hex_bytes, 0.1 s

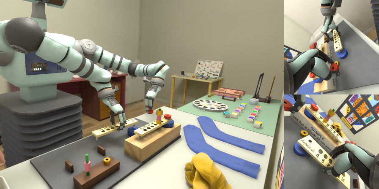R -87 297 621, 0 100 0, 69 0 -72, 33, tips 12 16 104, 20 61 105, 5 61 105. L 46 268 742, 0 100 0, 35 0 94, 13, tips 13 -22 104, 14 -56 105, 5 -38 53. Camera 369, 1 25 97, 100 -4 0

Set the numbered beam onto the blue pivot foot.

80E80A80A80080080EC63800800800800800800800800800800800800800800800FFF800800800800800800800800800
